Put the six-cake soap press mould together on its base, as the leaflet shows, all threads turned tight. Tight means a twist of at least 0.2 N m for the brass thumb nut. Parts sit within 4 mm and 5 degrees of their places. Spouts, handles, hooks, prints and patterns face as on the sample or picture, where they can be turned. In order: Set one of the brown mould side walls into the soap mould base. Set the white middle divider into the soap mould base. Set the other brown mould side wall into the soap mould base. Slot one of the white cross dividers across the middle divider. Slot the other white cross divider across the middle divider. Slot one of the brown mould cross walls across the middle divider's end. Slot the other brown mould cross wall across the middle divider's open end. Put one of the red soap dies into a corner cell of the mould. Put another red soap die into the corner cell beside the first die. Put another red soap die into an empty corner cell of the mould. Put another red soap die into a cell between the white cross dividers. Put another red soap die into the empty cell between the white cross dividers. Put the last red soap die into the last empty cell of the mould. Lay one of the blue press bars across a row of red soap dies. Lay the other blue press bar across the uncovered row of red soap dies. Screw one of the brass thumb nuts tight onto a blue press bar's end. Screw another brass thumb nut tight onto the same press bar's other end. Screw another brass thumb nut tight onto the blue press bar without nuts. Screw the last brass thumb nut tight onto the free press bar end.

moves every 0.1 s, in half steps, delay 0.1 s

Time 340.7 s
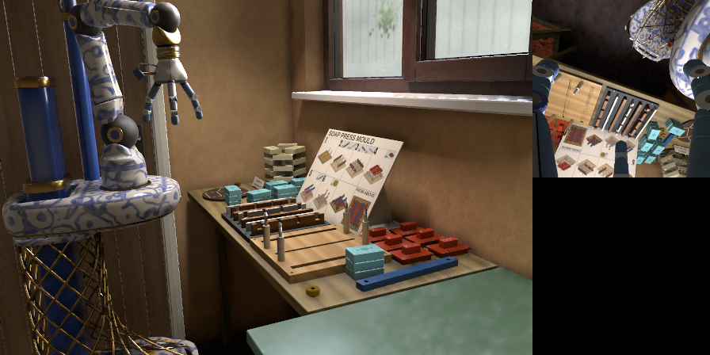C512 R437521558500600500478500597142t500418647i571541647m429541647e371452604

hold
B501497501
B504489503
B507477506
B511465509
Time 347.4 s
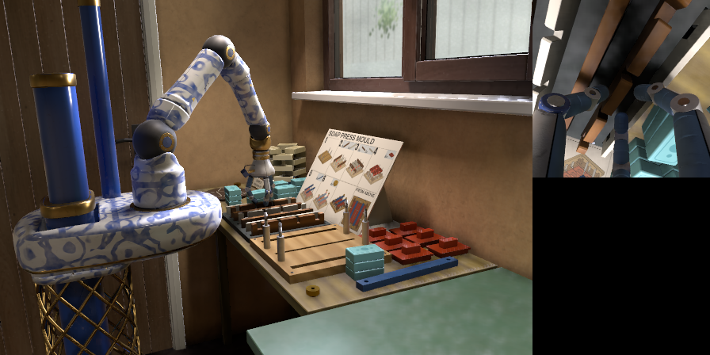C512 R494604644500600500464500593034t500475647i522513647m478513646e467480599

R500508500
hold
hold
Rt500505500i495497500m504498500
hold
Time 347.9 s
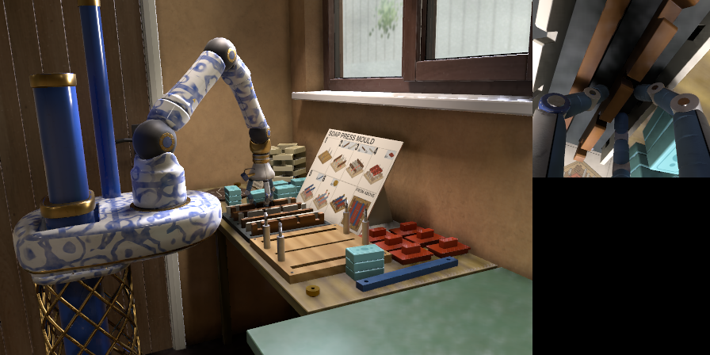C512 R494606644500600501464500593034t500475647i522513647m478513646e467480600

Rt500505500i495497500m504498500
Rt500506500i495497500m504498500
Ri495497500m504498500
Rt500500499i499499499m504497500
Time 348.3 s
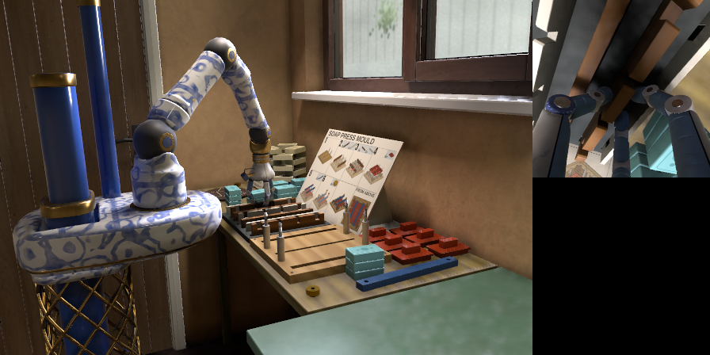C512 R494606643500600501464500593022t500481647i516510647m483510646e467480600

Rt500499499m504497500
R500500500m504497500
Rm504497500
Rm505497500
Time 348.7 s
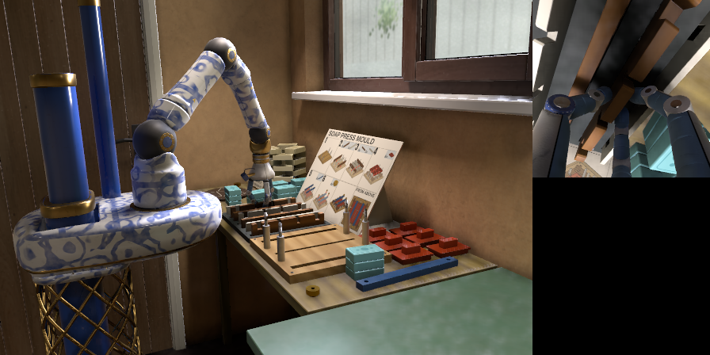C512 R494606644500600501464500593020t500480647i515509646m487508647e467480600

Rm505496499
Rt500507498i494497498m507495496
Rt500518492i481489489m519488486
Rt500528484i470483477m529482474
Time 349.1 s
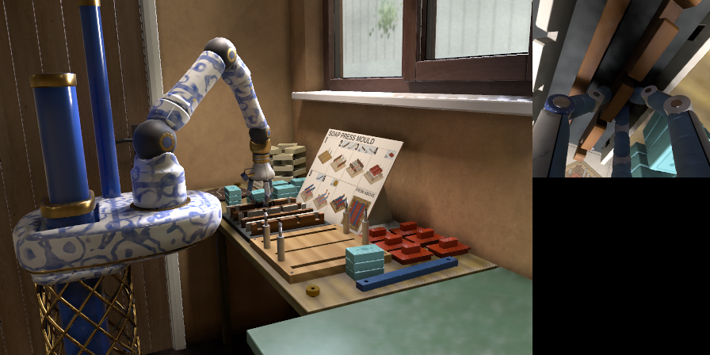C512 R494606643500600501464500593015t500480647i513508645m491507647e467480600

Rt500529481i473482477m528480473
Rt500530481i477483481m524480477
Ri476483478m524479477
Rt500528483
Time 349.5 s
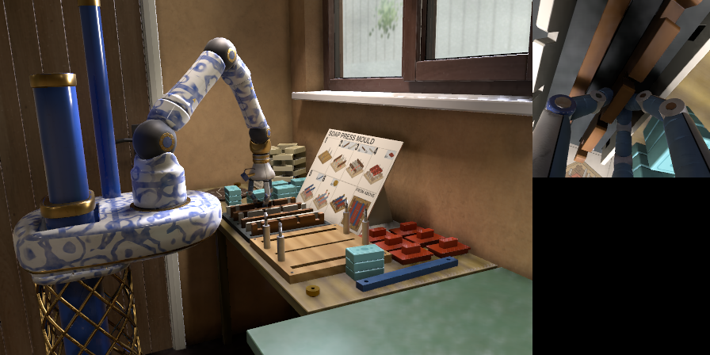C512 R494606643500600500464500593007t500482646i506507643m496507644e467480600

Rm523478477
R500492500
R500482500
R501466497
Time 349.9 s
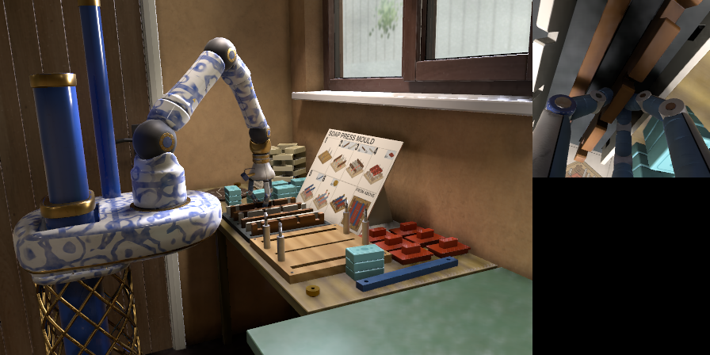C512 R494605643500600500464500593007t500482646i506507643m496506644e467479599

R503446494
R508434482t501529482i476483478m522477477
R515438463
R524454439
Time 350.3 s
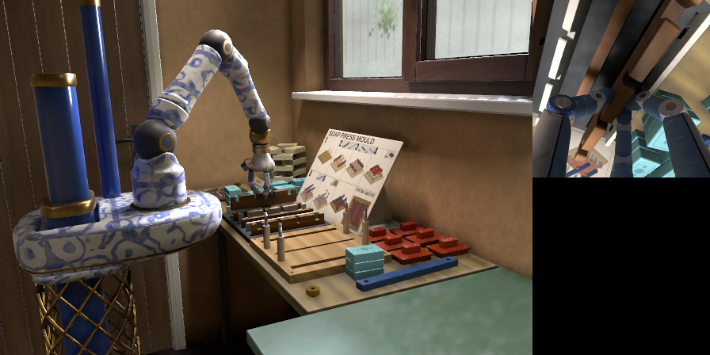C512 R495594641500600501464499593007t500482646i506507643m496506644e464472592

R533470418t501529482m521476478
R537484406
R540492402
R540496402
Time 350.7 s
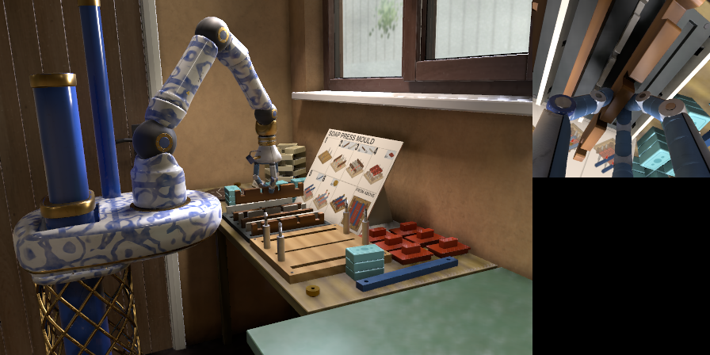C512 R501589624500600501464499593007t500482646i506507642m496506644e465466580

R540498402t501529481m520475477
R540498402
R540498402e506492459
R540498402t501530481m520475478e507494461
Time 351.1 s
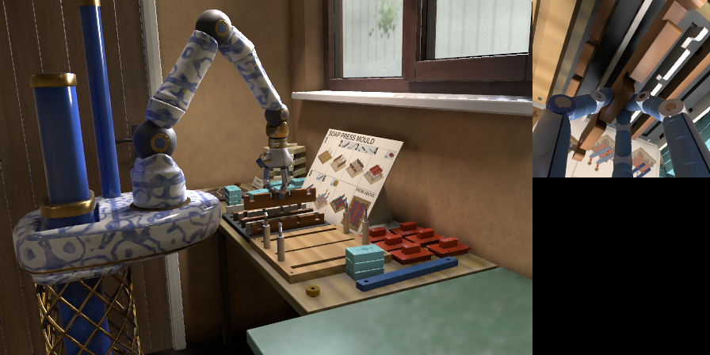C512 R509588603500600501464499593007t500482646i506507642m495506644e467464570

R540500402
R536510407
R533522418t501530481m519475479
R524534439t501530481m519474479
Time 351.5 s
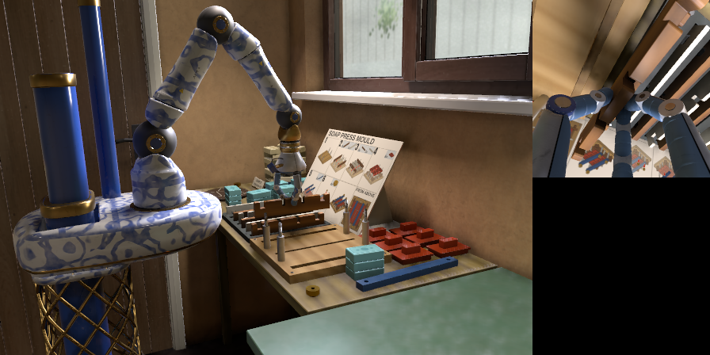C512 R517590583500600501464499593007t500482646i506507642m495506644e471465562

R516540460t501530480
R507538480t501530480m518474479
R502526492t502530480i477484479
R501514497t502531480
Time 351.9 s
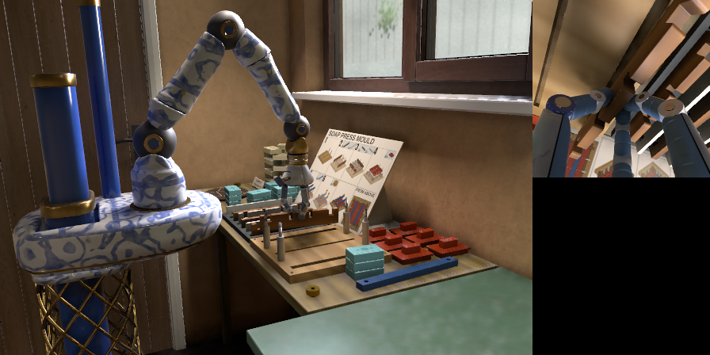C512 R520598575500600501464499593007t500482646i505506642m494505644e477469560

Rt502531481i478483479
Rt502531480m519475479
Rt502531480
Rt502531480m518475480
R498502501501496497500t502531480
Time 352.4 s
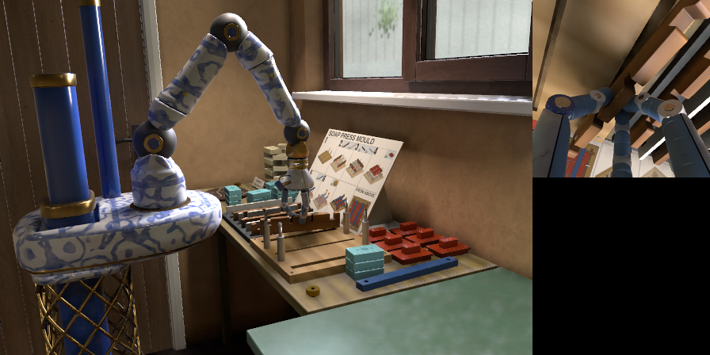C512 R520599575500600500464500593007t500481646i504506642m494505644e477469560

R498504501501488495500t502531480i478485480m518474480
R497506502502484492500t502531480
R497508502502486492500t502531480
R496510500501490495500t502531480i481483480m520475479
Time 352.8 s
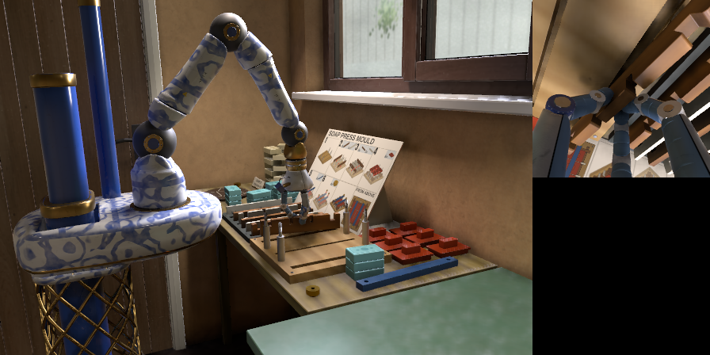C512 R520600576504600502457500590007t500482646i501507641m492504646e477469560

R497510499t502531480i482484482m521475478
R499508498t502531480i484484483m522476478
R502504499t502531480
R501502497t502531480
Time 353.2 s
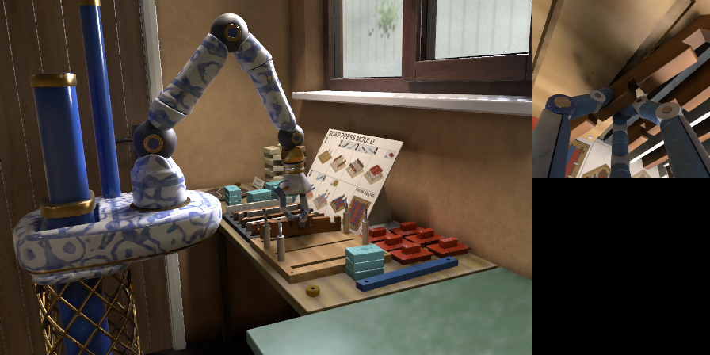C512 R520602576506600502454501589008t500481646i499507640m490503646e478469560

Rt502531480
R498502497t502531480m522477478
R496502498t502531480
R495504499t502531480i485483483
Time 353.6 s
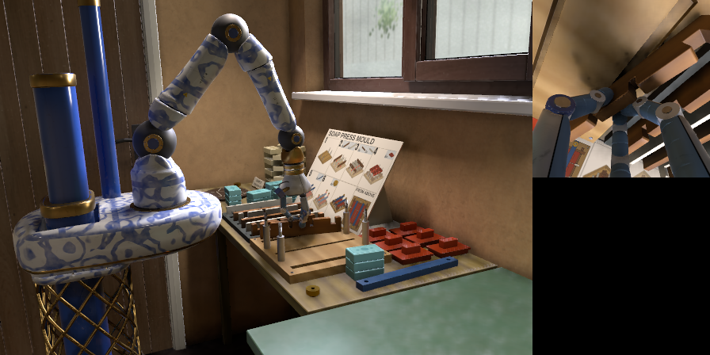C512 R520602575506600502454501589008t500482646i499507640m490503646e478469560

R496508500499500503500t502531480
R498512501499500505500t502531480m523478479
R501514502499500505500t502531480
R501516502t501531480
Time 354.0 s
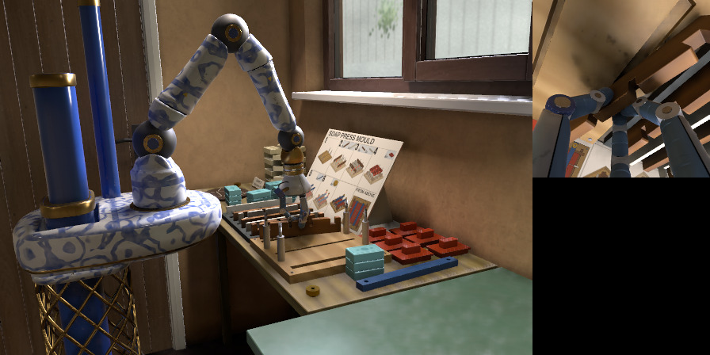C512 R519603575504600502454501589008t500482646i499507640m490503645e479470560

R501518502499500503500t500529483i484483482m533483471
hold
hold
hold
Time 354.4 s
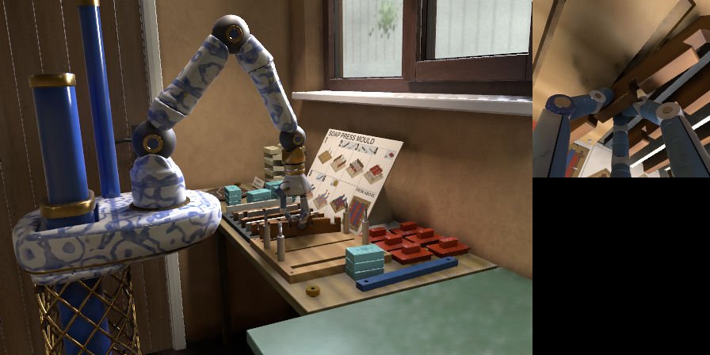C512 R519603575504600501454501589007t500482646i499507640m491504645e479470561

R499512503
R499508503
R501504502
R501500502
R501496502
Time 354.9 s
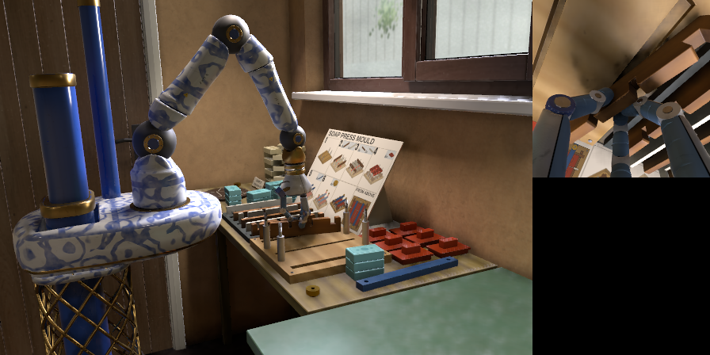C512 R520602575503600501454501589007t500482646i499507640m491504645e479470560

R498494501
R498492501
R500492500
hold
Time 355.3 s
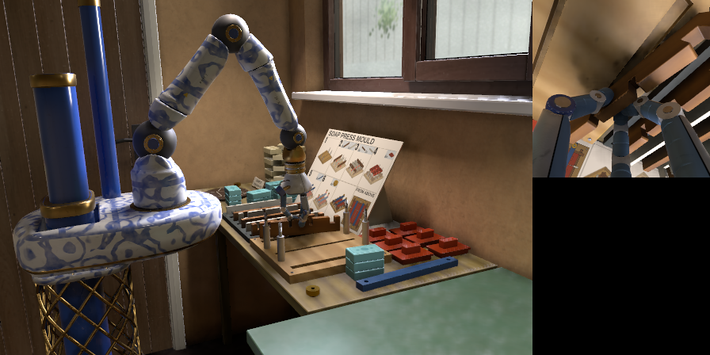C512 R519601575503600501454500589007t500482646i500508640m491504645e478469560

hold
R499498498
hold
hold
R500498500500496500500
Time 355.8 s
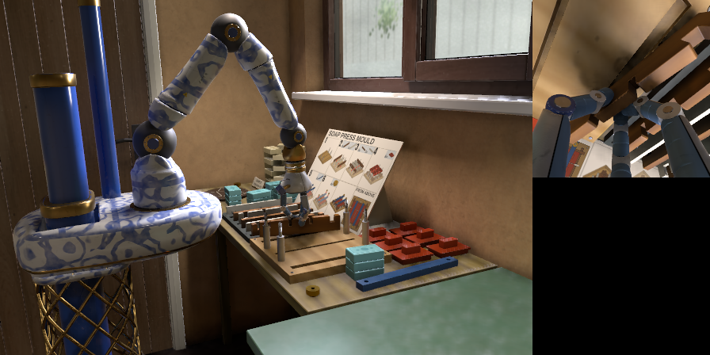C512 R519601575503600501454500589007t500482646i500508640m491504645e478469560

R500498500499492498500
R499498498501486497500
R497498499500482496500
R499496498501482495500
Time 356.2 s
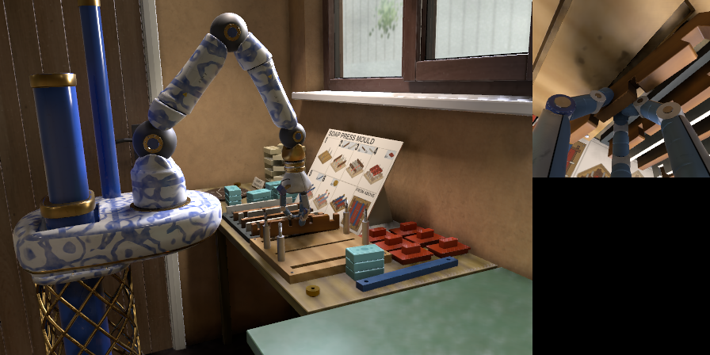C512 R519601575505600501446501584007t500482646i500507640m491504645e477469559

R498496501500484496500
R497498499501488497500
R500498500499492498500
hold
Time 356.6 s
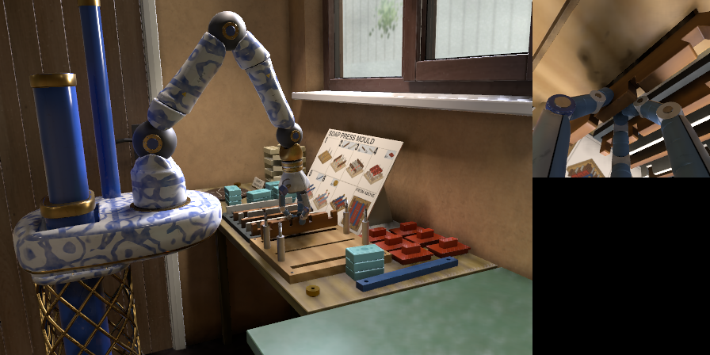C512 R519600575507600502438503579007t500482646i500508640m491504645e477468558

hold
hold
R499504498
R500506500
R500508500
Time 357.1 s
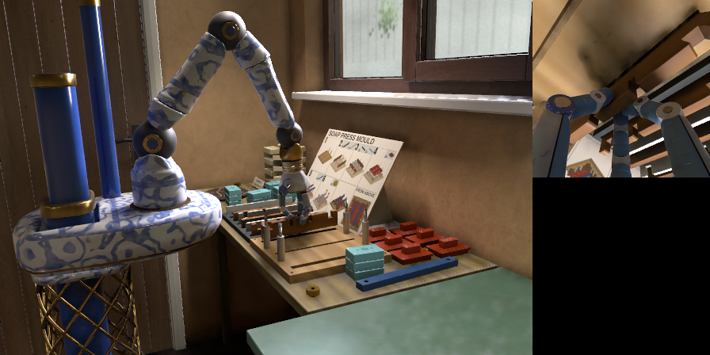C512 R519601575507600502438503579007t500482646i500508640m491504645e477468559

R500508500
hold
R499502498
R501502497
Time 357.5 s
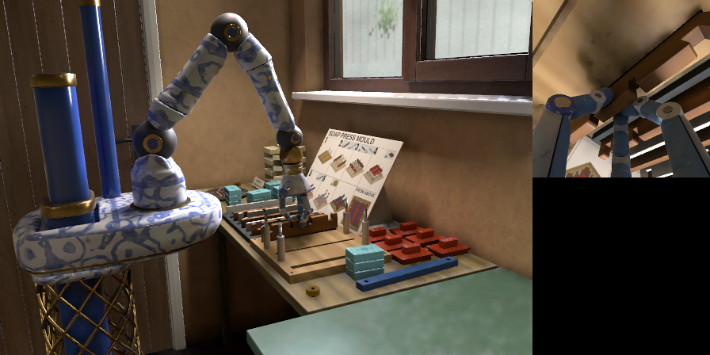C512 R519602575507600502438503579007t500482646i500508640m491504645e478469559

R500502496
R498502497
R495502499
R496504500
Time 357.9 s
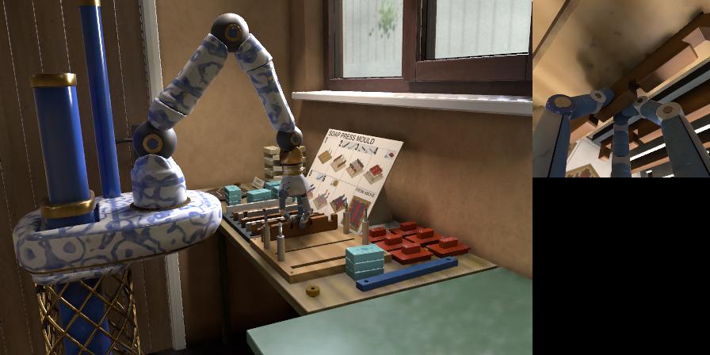C512 R519603574507600502438503579007t500482646i500508640m491504645e478469559

R498506501499500503500
R501508502499500505500
R503508501
R500506500499500503500
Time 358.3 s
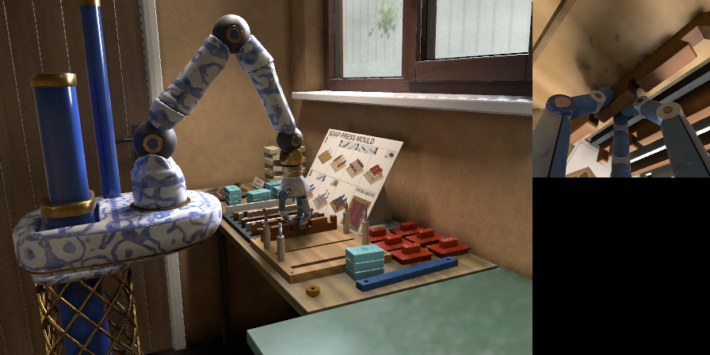C512 R519604575505600501438502579007t500482646i500507640m491504645e480471559

R500502500
hold
Rm531481471
hold
hold
R500500500
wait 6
Ri484483482m530481471
Rt500521489i489489488m522485482
R500500500500506500500t500506497i498496497m505495496
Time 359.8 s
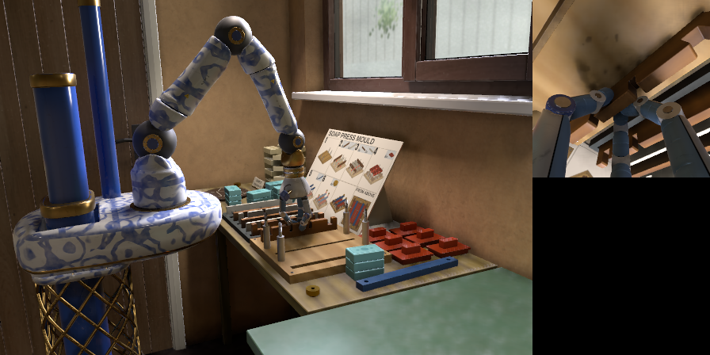C512 R519605575504600501438502579007t500482646i500507640m491504645e480471559

R500500500500512500500t500499500i503500500m497500501
R501500502500518500500t500499500i504501500m496500501
R503500501500522500500t500499500i504501500m496500500
R503498501503526501500t500499500i504501501m496500500
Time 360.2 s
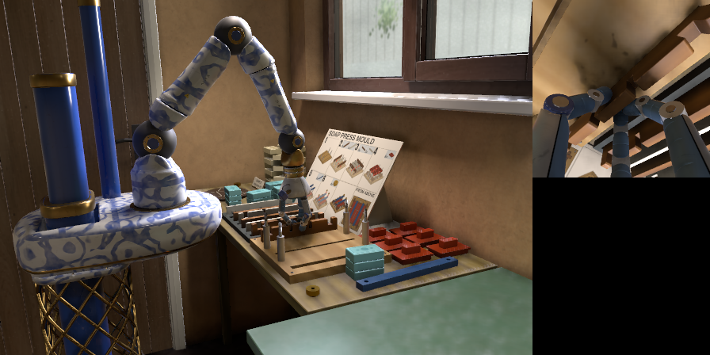C512 R519604575504600501446502584012t500479646i502509640m488506646e480471560

R503496501503528501500t500495500i509503503m493503500
R502496499500524500500t500494500i512503504m490506500
R500494500500516500500i512502505m491506500
R500496500500508500500t500499500i510501504m496503501
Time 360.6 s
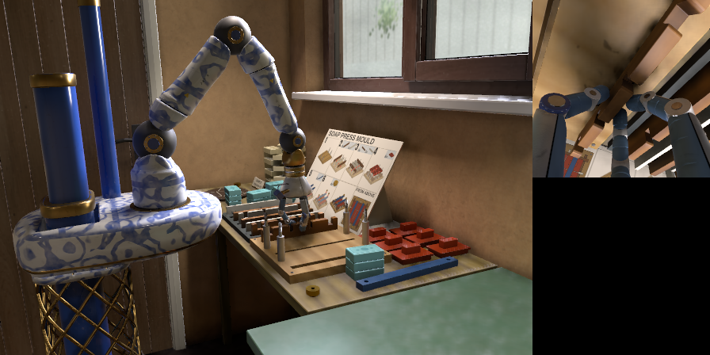C512 R519604575504600501462501592027t500474646i512511643m481510646e479470561

R500498500t500503500
hold
Ri502500501m501500500
R500498500m502500499
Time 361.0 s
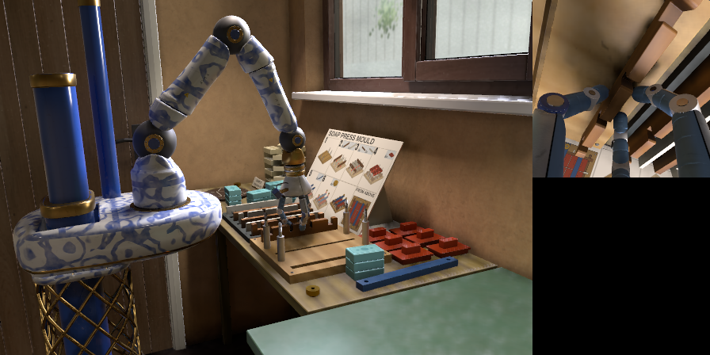C512 R519603575504600501464501593032t500476646i520512646m478511647e479470562

R500488500
R499478503m501500500
R495474512
R489474528t500503500i497498500m502499500
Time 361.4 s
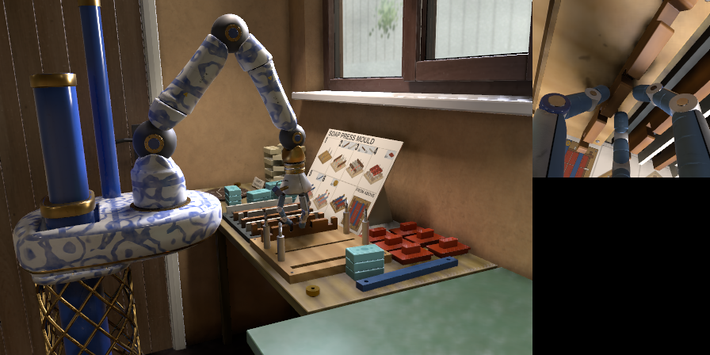C512 R519601575504600501464501593031t500476646i521512647m480512647e476468561

R479478554499502503500t500503499i495497498m505498498
R471482577t500513495i483491492m516491492
R466486592499500503500t500501500i499500500m501499500
R461488600t500509497i489494495m510494495
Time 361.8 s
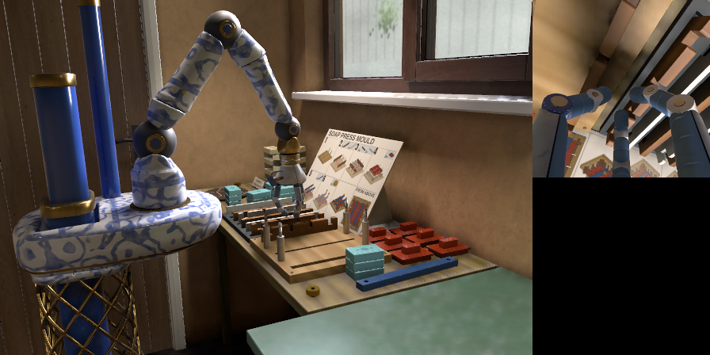C512 R515596588503600500465501593012t500484644i511506643m489507643e472466569

R460488601500500504500t500496503i506503504m494503504
R461490600t500505498i494496497m506496497
R464494593t500495503i507504504m494504504
R468498587
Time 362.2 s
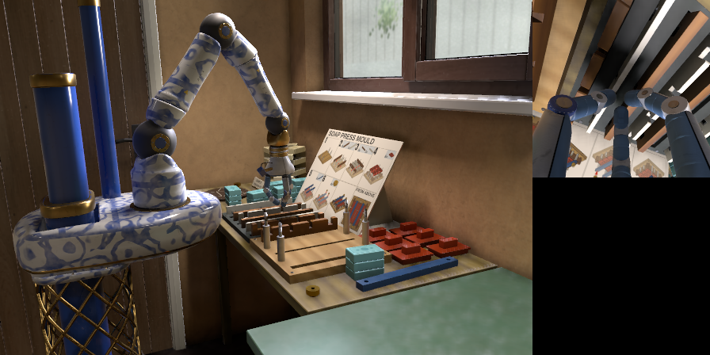C512 R507594609501600500464501593009t500486644i510506643m490506643e468467579

R473506569501500502500m494504503
R479512552
R490514529
R495512512
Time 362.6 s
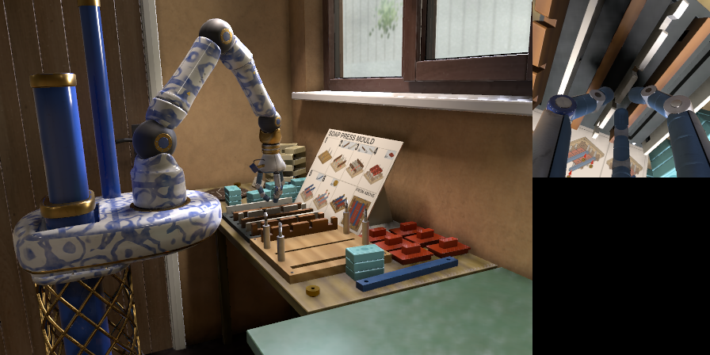C512 R502596622501600500465500593021t500481647i516509647m484510646e467470585

R499508503
hold
hold
hold
R500512500
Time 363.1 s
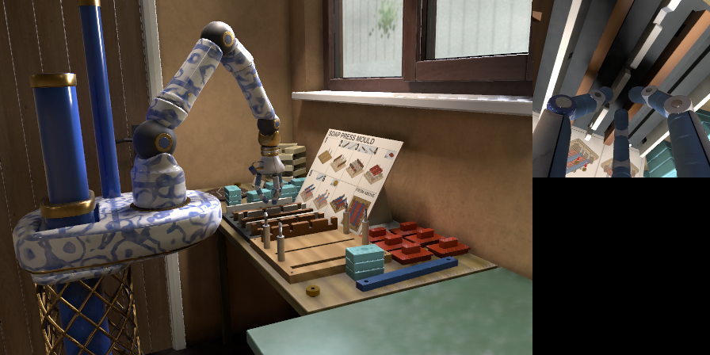C512 R501597623501600500464500593022t500481647i516509647m484510646e468471586

R500524500
R500532500
R499532498
R500528500
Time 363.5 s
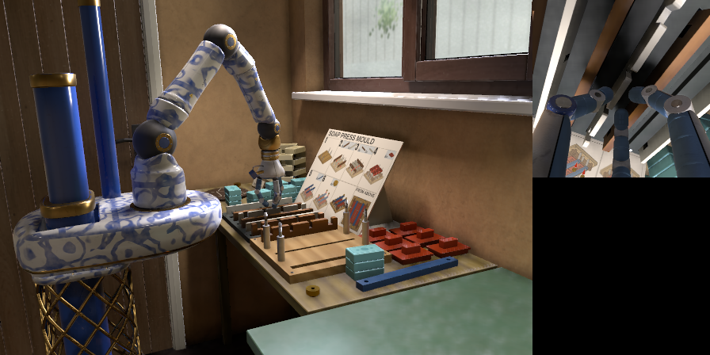C512 R501602623500600500464500593022t500481647i516509647m484510646e470474588

R500522500
R500512500
hold
hold
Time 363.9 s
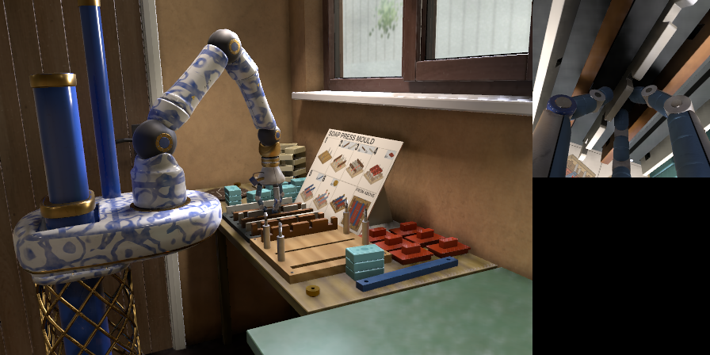C512 R501606623500600500464500593022t500481647i516509647m484510646e472476589

Rt500504500i497499500m502499500
Rt500506500i495497500m504498500
Rt500506500
Rt500506500i495497500m504497500
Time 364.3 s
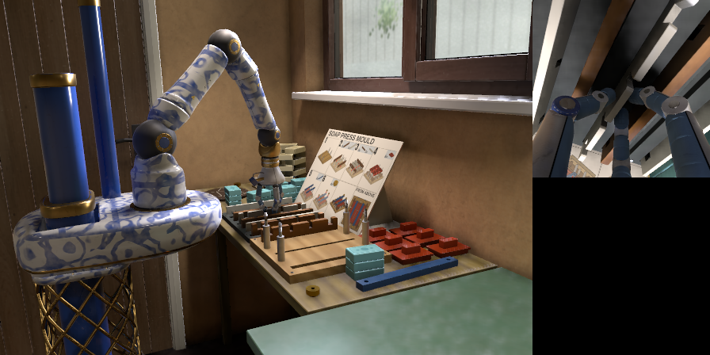C512 R501606623501600500464500593014t500486647i513508647m486508647e472476589

Rt500501499i500499499m504497500
Rm505497500
Rm505496499
Rm506496499
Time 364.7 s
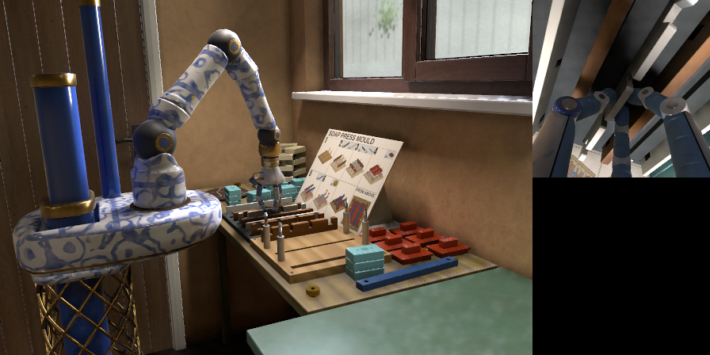C512 R501606623501600500464500593012t500485647i513507646m489507648e472476589

Rm506496499
Rm506496499
Rt500505498i496498498m505496496
Rt500511495i488494494m513491491
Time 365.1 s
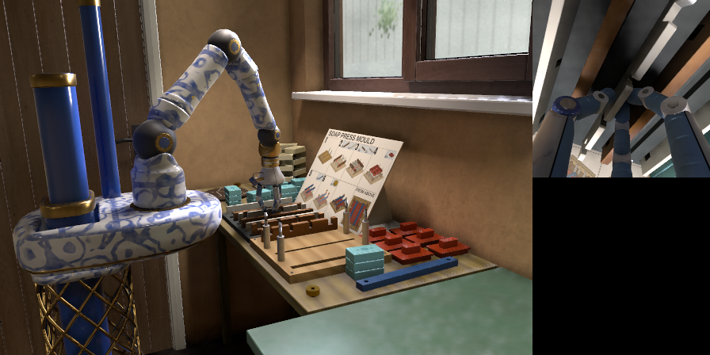C512 R501606623501600500464500593010t500485647i513507646m493506648e472476589

Rt500517491i481490489m519487485
Rt500518490i483489489m519486485
Rt500518490i486490490
hold
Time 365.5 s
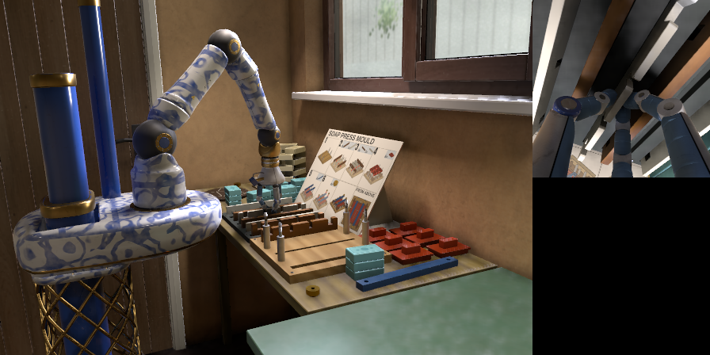C512 R501606623501600500464500593003t500486646i507505644m495505646e472476589

Ri487490491
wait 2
R500488500
R500472500
R501444497t500518490i488489491m517485486
R503422494501498502500e466458467
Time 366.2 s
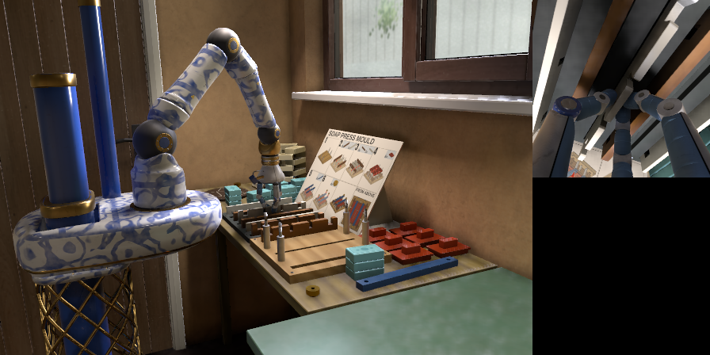C512 R501602623501600500464500593003t500486646i507505644m495505646e469472587

R508410479
R516410460
R527426435
R534444417
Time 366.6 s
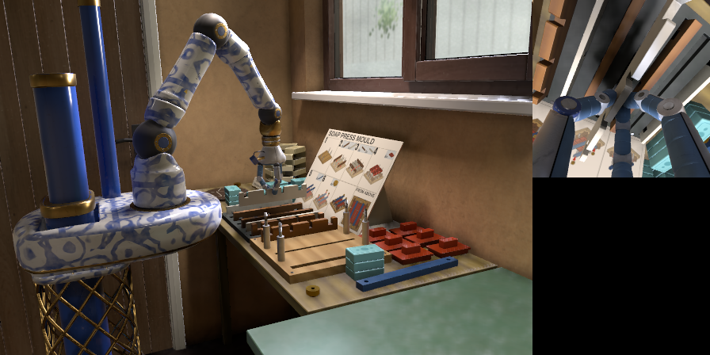C512 R504584617500600501464499593003t500486646i507505644m496505646e462463576

R539462405m516484486
R540476399
R541482397
R541482397
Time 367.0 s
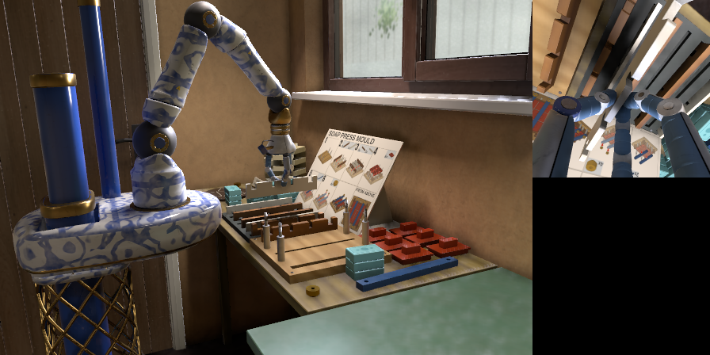C512 R512577597500600501464499593003t500486646i507505644m495505646e460459565

R541480397
R543480396
R543482396t499519490i489489491m515483486
R542484398
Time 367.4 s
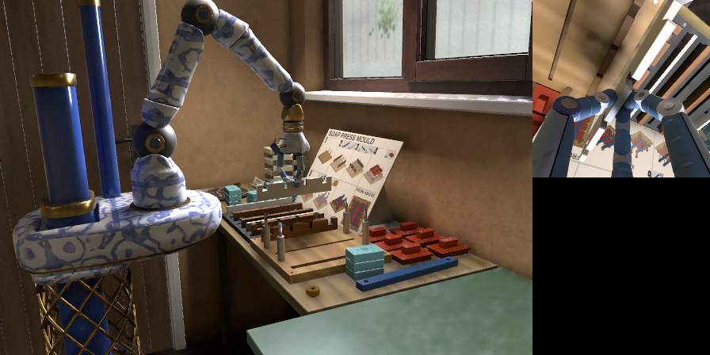C512 R520573575499600501464499593003t500486646i507505644m495505646e461458557

R537496406
R535514414
R527542431
R520564451t499519489i490489492
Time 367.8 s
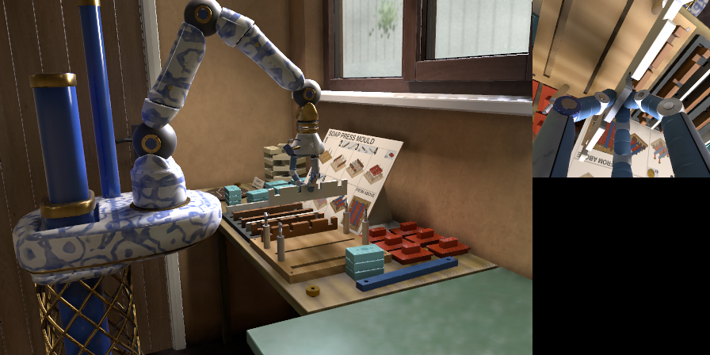C512 R528573556499600501464499593003t500486647i507505644m495505646e466461551

R510582473
R503588489
R499580498
R498564501e537530508
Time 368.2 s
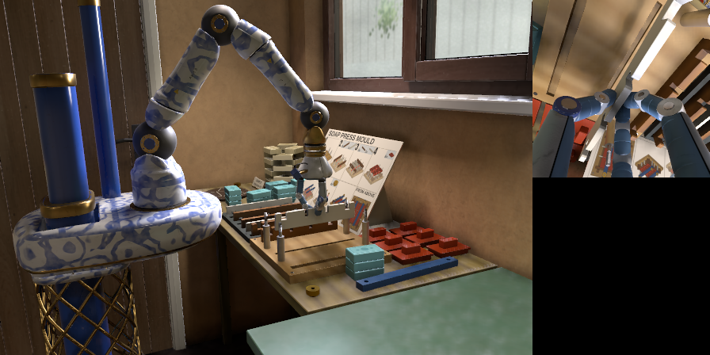C512 R530591551499600501464499593003t500486646i507505644m495505646e478468550

R500542500
R500524500
R500510500t499519489i491489493
hold
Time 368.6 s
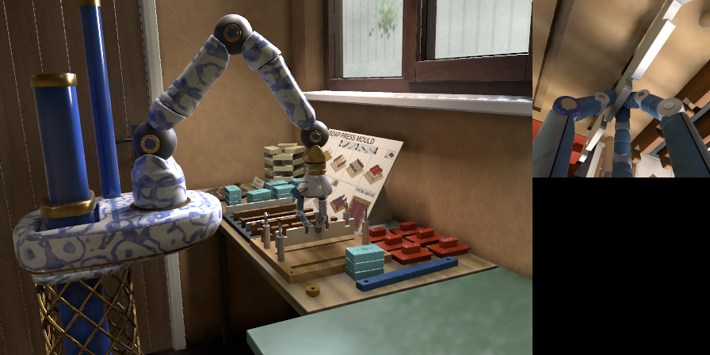C512 R530599551499600501464499593003t500486646i507505644m495505646e481471551

hold
hold
R499502503498502497500t499520489m514482486
R498506504496504493500
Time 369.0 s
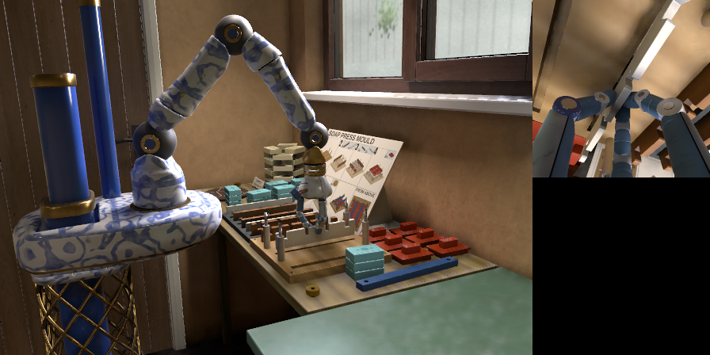C512 R530599551501600500464500593003t500486646i508505644m495505646e481471551

R498508504495506491500
R499506503496504493500
R499508503t499520489i492489494
R498508501
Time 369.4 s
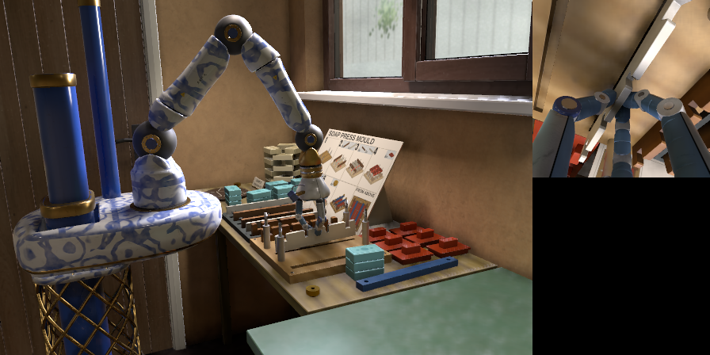C512 R529601552505600497467504594003t500486646i508505644m495505646e481471554

R500508500
hold
R501502497
R500502496
